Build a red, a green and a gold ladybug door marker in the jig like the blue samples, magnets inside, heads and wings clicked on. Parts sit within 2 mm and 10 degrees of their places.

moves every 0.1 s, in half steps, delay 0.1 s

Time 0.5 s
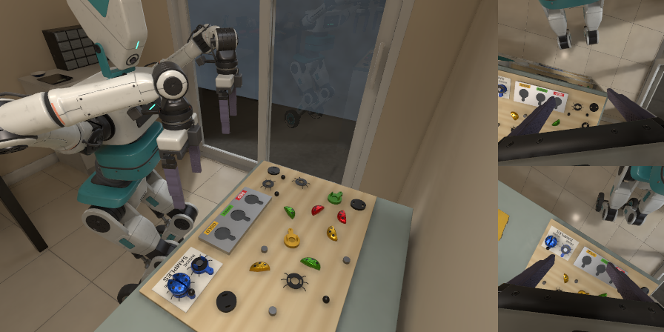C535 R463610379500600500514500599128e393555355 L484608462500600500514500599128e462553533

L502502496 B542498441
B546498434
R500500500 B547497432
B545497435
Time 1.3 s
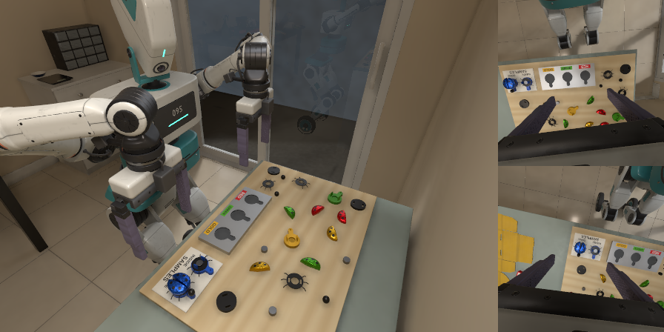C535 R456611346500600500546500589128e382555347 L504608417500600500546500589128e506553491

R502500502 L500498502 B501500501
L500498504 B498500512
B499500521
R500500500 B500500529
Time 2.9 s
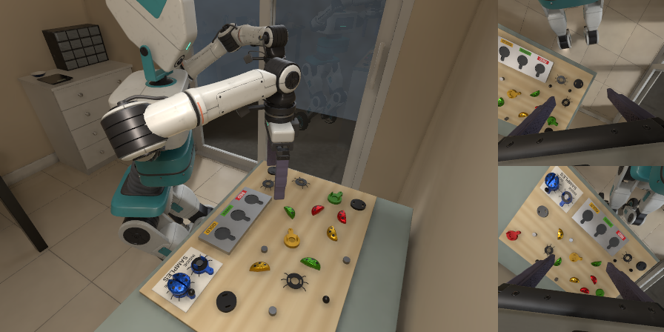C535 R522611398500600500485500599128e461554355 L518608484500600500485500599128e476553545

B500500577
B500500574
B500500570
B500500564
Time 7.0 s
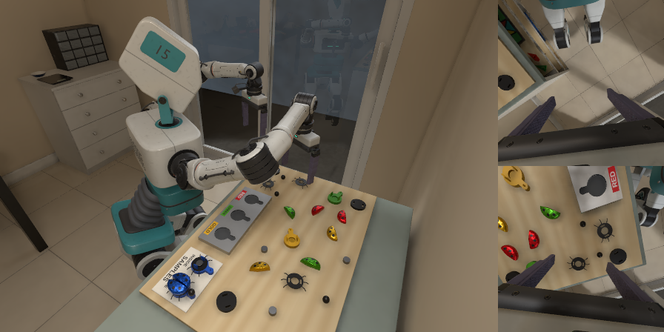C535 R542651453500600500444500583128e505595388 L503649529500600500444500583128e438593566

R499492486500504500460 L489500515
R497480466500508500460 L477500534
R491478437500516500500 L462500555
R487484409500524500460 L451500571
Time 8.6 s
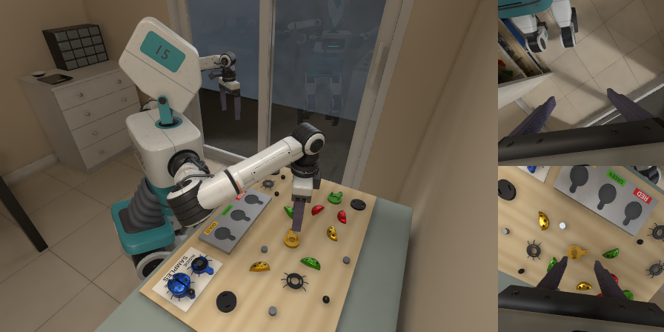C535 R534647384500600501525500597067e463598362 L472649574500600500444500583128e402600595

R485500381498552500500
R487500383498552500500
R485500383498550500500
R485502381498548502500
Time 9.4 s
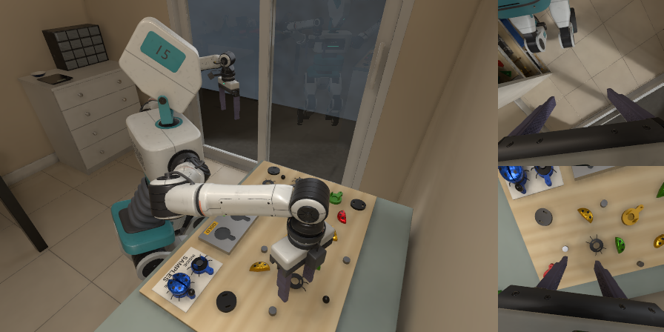C535 R526647331500600501584499554067e462600361 L472649575500600500444500583128e402600595

R488516391498530502500
R493524409496524502500
R495530437496516502500
R499532466498510502500
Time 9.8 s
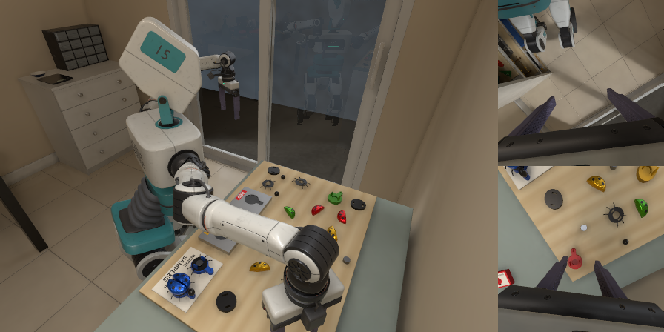C535 R523650309501600501594499534067e474605361 L472649574500600500444500583128e402600595

R501528484
R502520494498502500500
hold
R502502502500500500500
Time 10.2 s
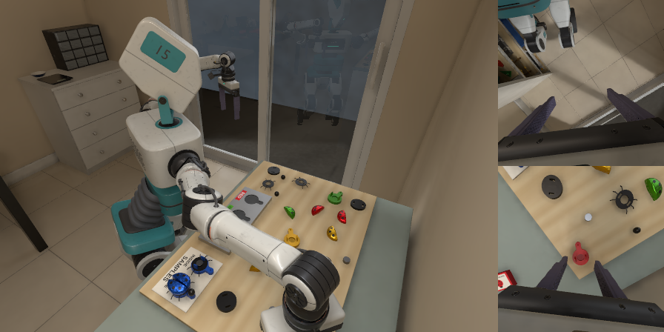C535 R523655306500600500595500531067e474607360 L472649574500600500444500583128e402600595

hold
hold
R498520502
R496538504
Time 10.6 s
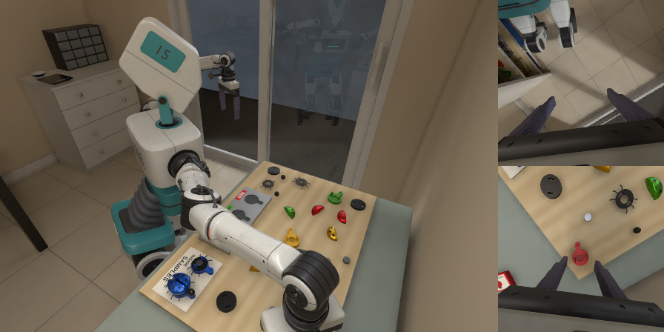C535 R523655306500600500595500531067e473607359 L472649575500600500444500583128e402600595

R498540502
R500532502500500500460
R500520502500500500460
R500508500500500500460
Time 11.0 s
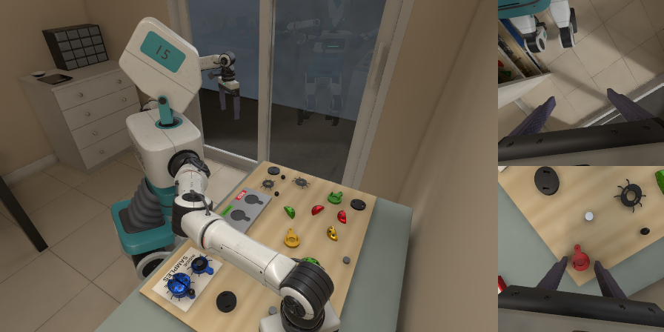C535 R523664307500600500595500531067e468610357 L472649574500600500444500583128e402600595

hold
R500500500500500500460
R500500500500500500490
R498500500500500500490
R500500500500500500490
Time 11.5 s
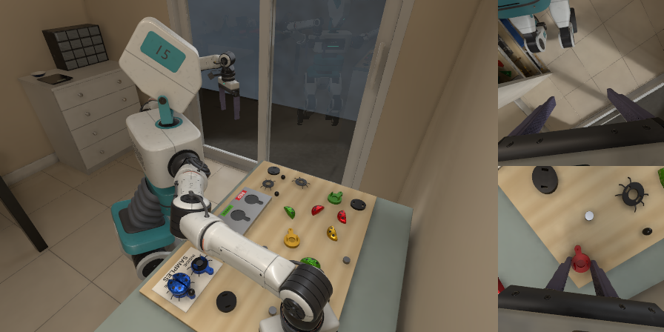C535 R523664307500600500595500531047e468610357 L472649574500600500444500583128e402600595

hold
R500500500
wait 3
R500476500
R500452504500504500500
R496436524500518500500
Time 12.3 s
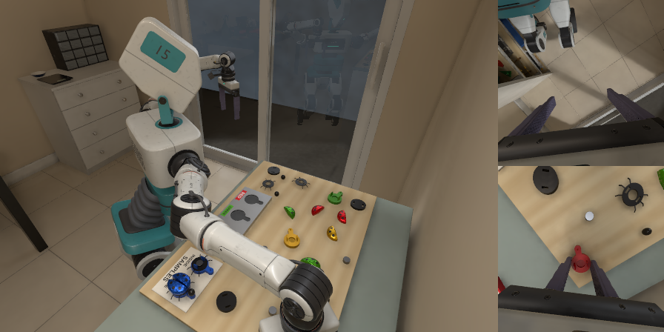C535 R523660307500600500595500531047e470608358 L472649574500600500444500583128e402600595

R492432550500532500500
R486444577500544500500
R483466599502554500500
R480486605502560500500
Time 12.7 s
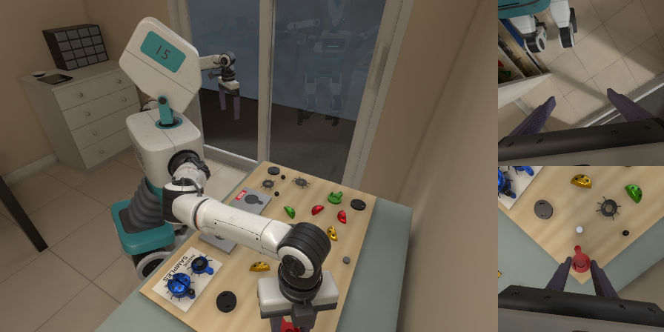C535 R521648320500600499600500504047e458598361 L472649575500600500444500583128e402600595

R480496605502562498500
R480500603504566498500
R480502601504568500500e453492509
R483502597504568500500e464514495
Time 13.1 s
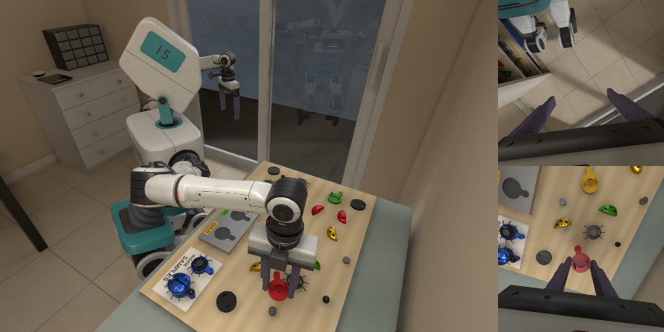C535 R516647342500600499591500458047e445593365 L472649575500600500444500583128e402600595

R485502593502568500500e471526488
R485500593502570500500e481528485
R485500593502570500500e489528485
R485500593502570498500e497530484
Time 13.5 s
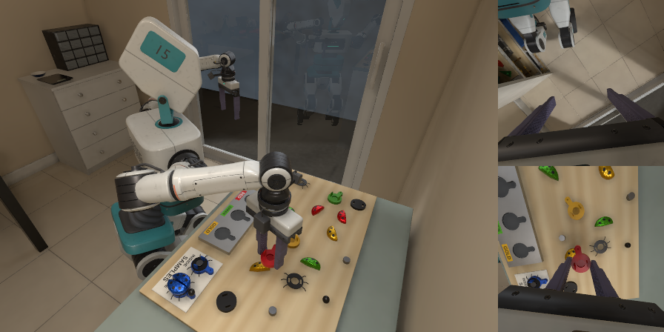C535 R513647362500600499558499418047e440598362 L472649574500600500444500583128e402600595

R483500593502570500500e503524486
R483500593504570500500e509510493
R485502595504568500500e517508493
R485500597502568500500e527510490
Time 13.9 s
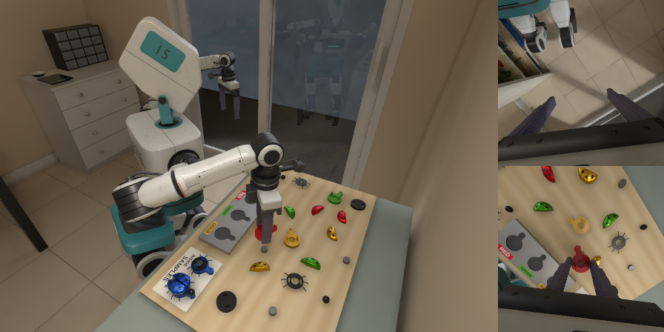C535 R509647382500600499509499400047e441601360 L472649574500600500444500583128e402600595

R485500599502568500500e530498496
R484500603502566500500e532486502
R482502605502564500500e537478509
R482508609502560500500e549478510
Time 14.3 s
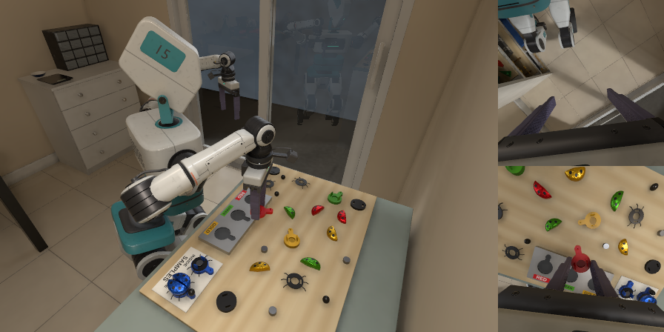C535 R505647404500600498460498408047e449598361 L472649575500600500444500583128e402600595

R482516609504556500500e555474514
R485528593504546500500e553482512
R489540571504534500500e541486511
R495542542504520500500e526494506
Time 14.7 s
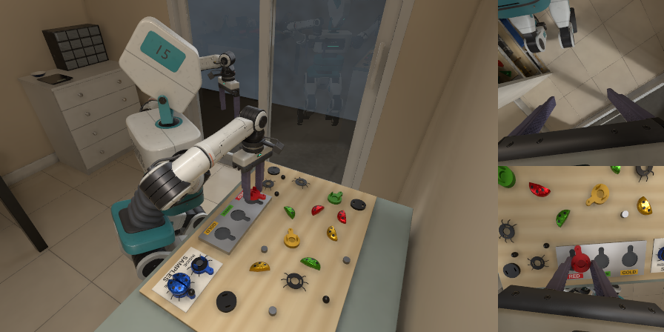C535 R502652424500600498429499430047e459592365 L472649575500600500444500583128e402600595

R499536516504510500500
R500526504
R500514502
hold
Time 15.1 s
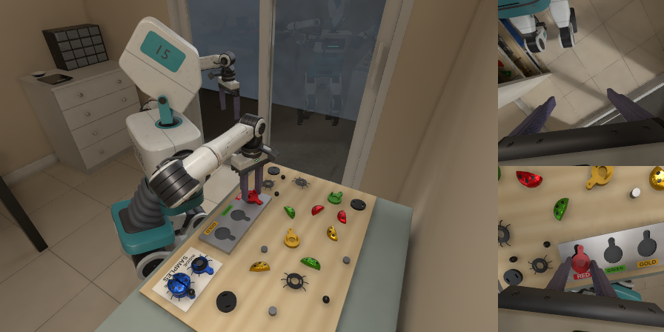C535 R501659428499600500424500435046e461593364 L472649574500600500444500583128e402600595

R502502500
hold
hold
hold
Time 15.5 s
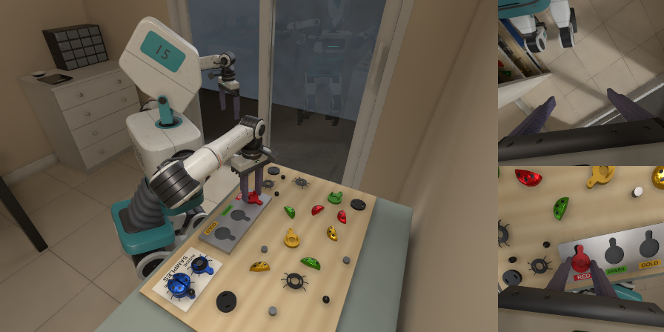C535 R501659428500600500424500435046e461593364 L472649574500600500444500583128e402600595

hold
hold
R500502500
R500504502
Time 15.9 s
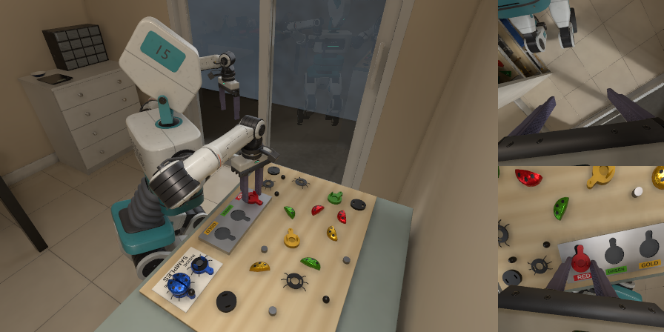C535 R501659428500600500424500435046e461593364 L472649574500600500444500583128e402600595

R500508502
R500510502
R500512500500500500500
R500514500
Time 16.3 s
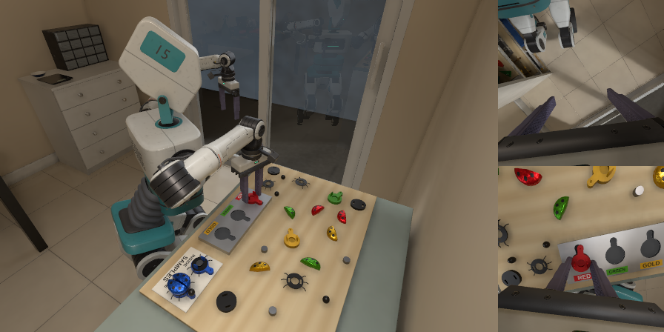C535 R501660428500600500424500435046e461593365 L472649575500600500444500583128e402600595

R500514500
L502500500
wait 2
R500506500
R500498500
R500494500
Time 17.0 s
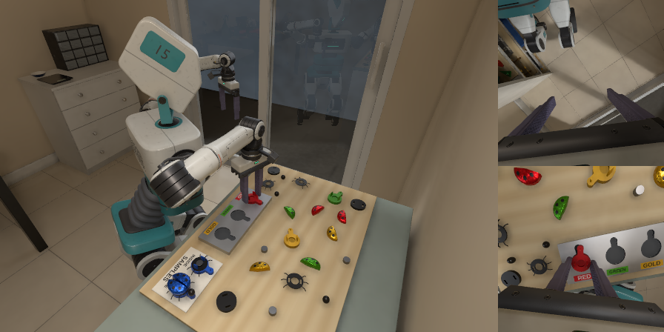C535 R501660428500600500424500435046e461593365 L472649575500600500444500583128e402600595

R500492500
R500494500
hold
hold
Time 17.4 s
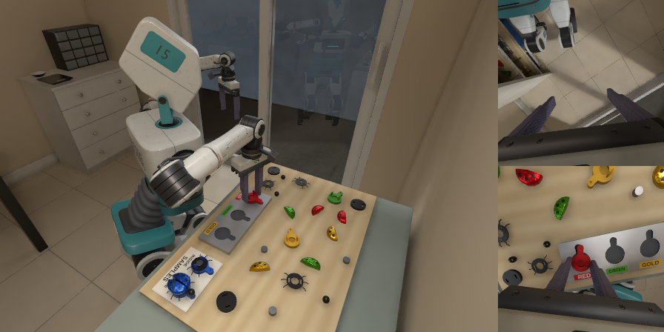C535 R501659428500600500424500435046e461593365 L472649575500600500444500583128e402600595

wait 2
R498500500500498500500
R498500502
R498500502500498500500
hold
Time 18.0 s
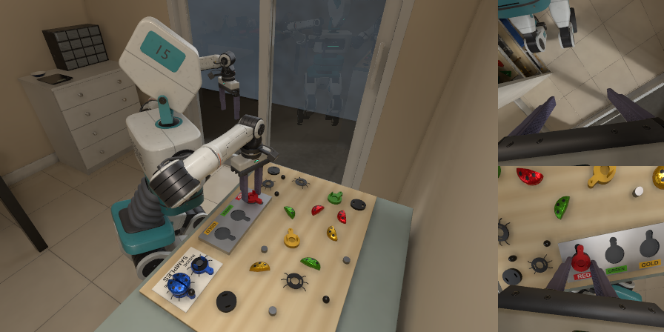C535 R501659428500600500425500434046e461593365 L472649575500600500444500583128e402600595

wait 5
R500504502
R500506502
R500508500
R500510500
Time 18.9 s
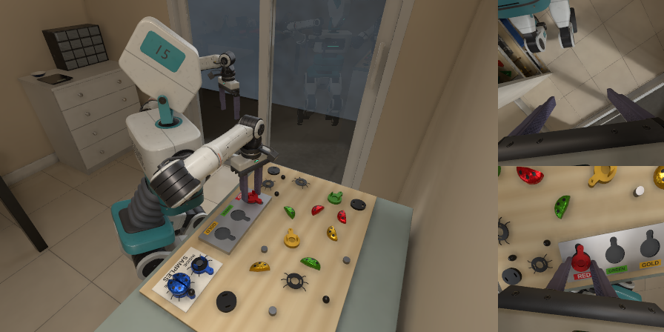C535 R501659428500600500425500434046e461593365 L472649575500600500444500583128e402600595

R498510500
R498510500
R498510502
hold
R498512502
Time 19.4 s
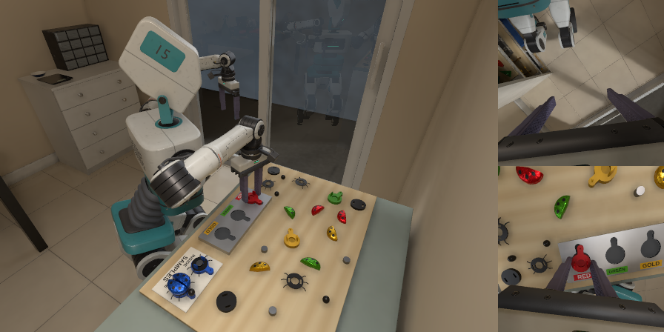C535 R501660428500600500425500434046e461593365 L472649575500600500444500583128e402600595

R500512502
R500514502
R500516502
R498520502
R498522502
R498524502
hold
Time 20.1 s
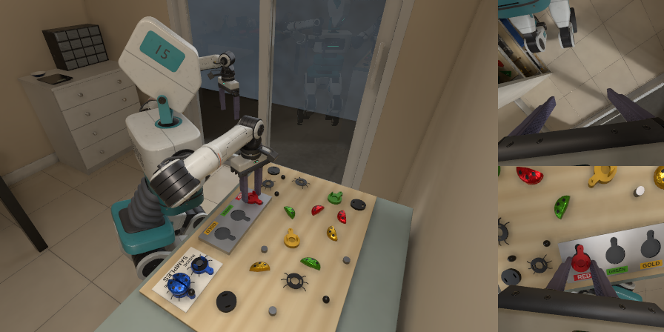C535 R501660428501600500425500434046e461593365 L472649575500600500444500583128e402600595

R498520502
R498518502
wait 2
R498510502
R498502502
R498498502
R500494500
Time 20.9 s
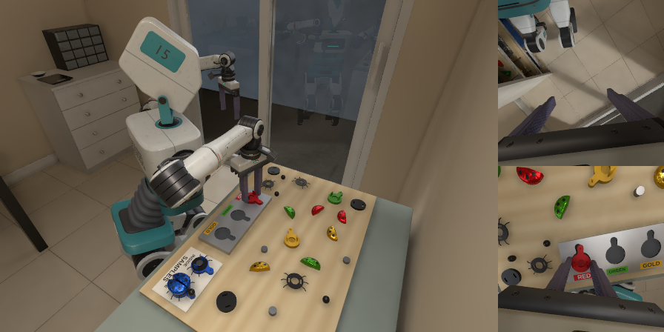C535 R501660429500600500425500434046e461593365 L472649575500600500444500583128e402600595

hold
R500498500
hold
hold
hold
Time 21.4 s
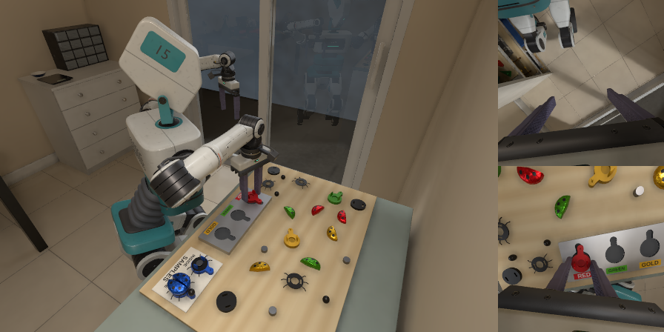C535 R501659429500600500425500434046e461593365 L472649575500600500444500583128e402600595

R500504498500498500500
R502506498500496500500
R502508498500496500500
R500508500
R498508500
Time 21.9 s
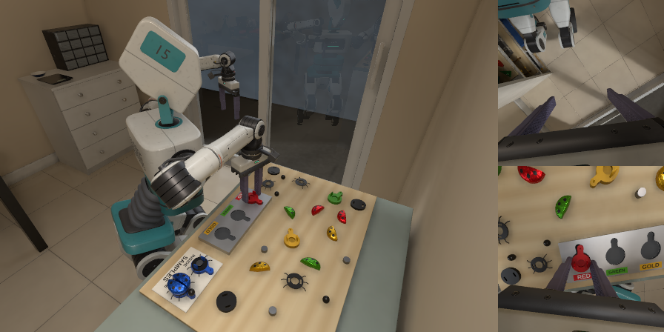C535 R501660428500600500426500432046e462593364 L472649575500600500444500583128e402600595

R498508498
R498510500
hold
R498512502
R500512502
R500514500
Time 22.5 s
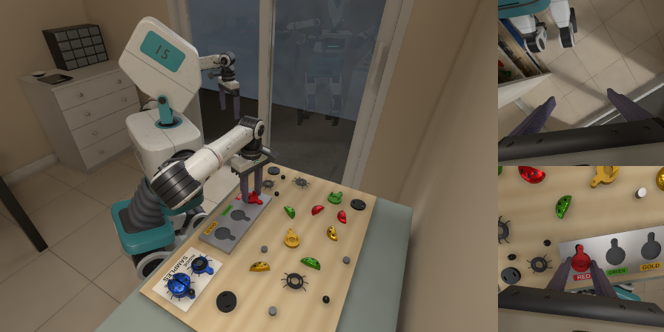C535 R501660428500600500426500432046e462593364 L472649575500600500444500583128e402600595

R500516500
R500518500
R498522500
hold
hold
R498520500
R498518500
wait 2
R498510500
R498502500
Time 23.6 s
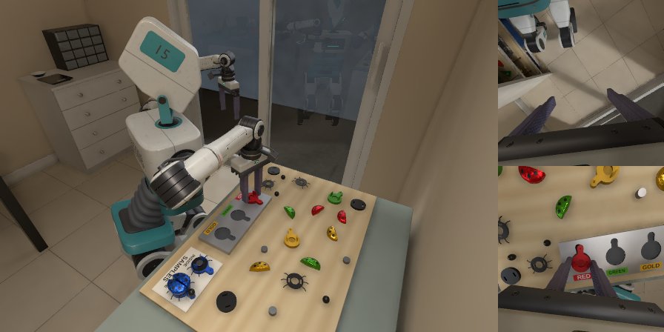C535 R501660428500600500426500432046e461593364 L472649575500600500444500583128e402600595

R498498500
R500494500
hold
R500498500
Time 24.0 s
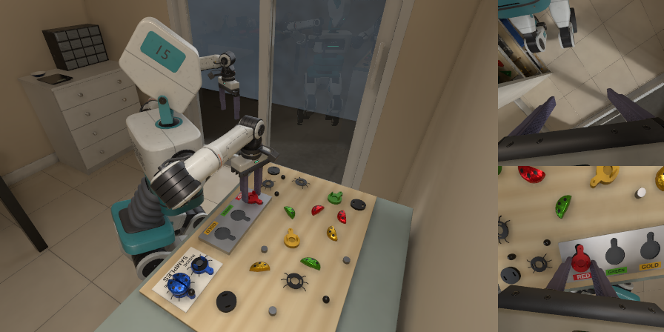C535 R501659428500600500426500432046e462593365 L472649575500600500444500583128e402600595

hold
hold
hold
R500500500500488500500
R500500500500476500500
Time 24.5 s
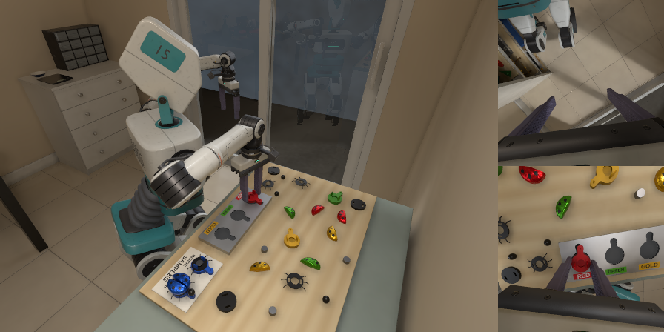C535 R501659428500600500429500430046e462594364 L472649575500600500444500583128e402600595

R500502500500482500500
R500502500500492500500
hold
hold
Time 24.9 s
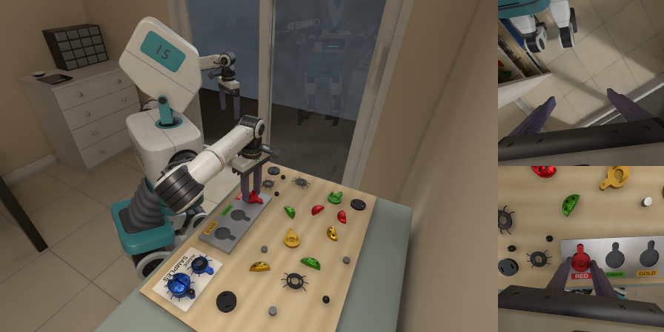C535 R501659428500600500435500424046e463595363 L472649575500600500444500583128e402600595

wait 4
R500504500
R500508500
R500512500
R500512500
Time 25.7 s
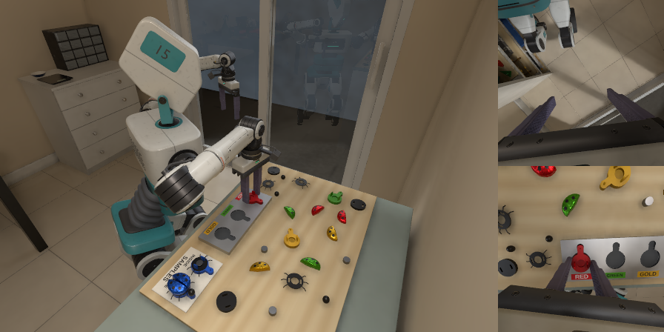C535 R501660428500600500435500424046e463595363 L472649575500600500444500583128e402600595

R500516500
R500514500
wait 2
R500506500
R500500500
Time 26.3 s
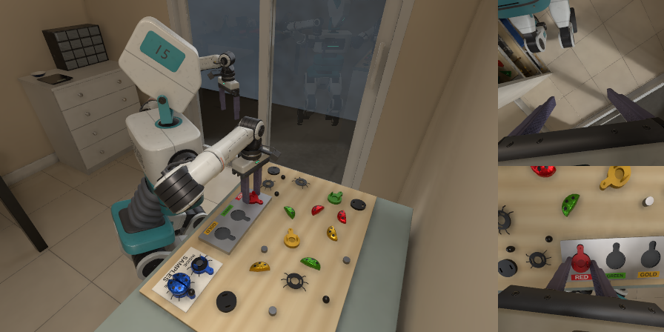C535 R501660428500600500435500424046e463595363 L472649575500600500444500583128e402600595

R500494500
R500492500
hold
hold
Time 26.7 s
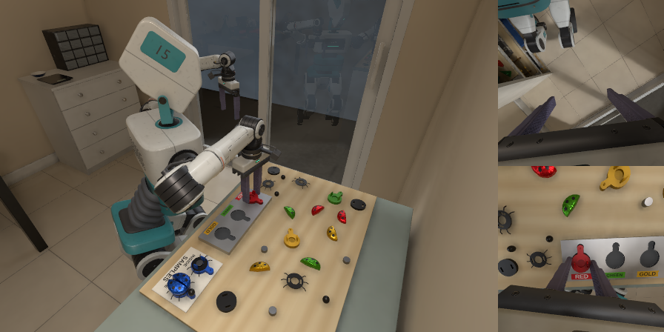C535 R501659428500600500435500424046e463595363 L472649575500600500444500583128e402600595

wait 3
R500502500
R502506498
R502506498
R502504498
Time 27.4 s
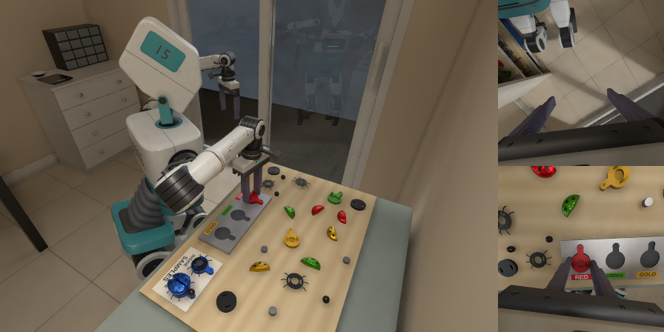C535 R501660428500600500435500424046e463595363 L472649575500600500444500583128e402600595

R502504500
R500504500
R500506500
R500508500
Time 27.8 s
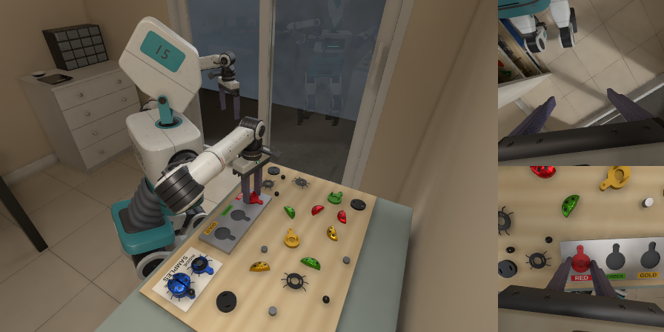C535 R501660428500600500435500424046e463595363 L472649575500600500444500583128e402600595

R500508500
R500506500
R500502500
hold
R500500500
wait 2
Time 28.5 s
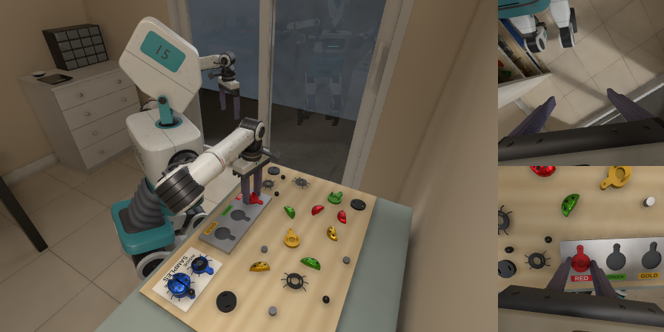C535 R501661428500600500435500424046e463596363 L472649575500600500444500583128e402600595

R500500500500500500511
hold
hold
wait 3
R500490500
